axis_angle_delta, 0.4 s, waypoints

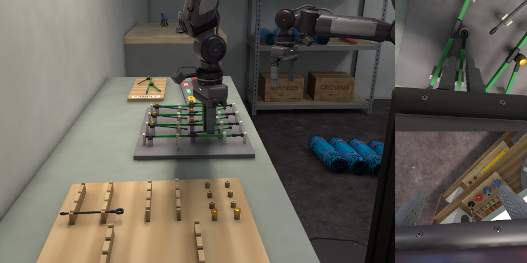R 352 -148 81, 0 0 -100, 0 100 0, 110. L 313 325 48, 0 0 -100, 87 -49 0, 14. Base. Camera -298 1130 412, 59 -73 -35, -78 -63 0

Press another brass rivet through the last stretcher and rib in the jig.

right position: 0.0 0.0 0.0; rotation: 0.70 -0.71 -0.01 0.1
left position: -0.3 0.4 3.0; rotation: 0.50 -0.66 0.57 0.1; gripper: 2.4
base: 0.0 0.0 0.0
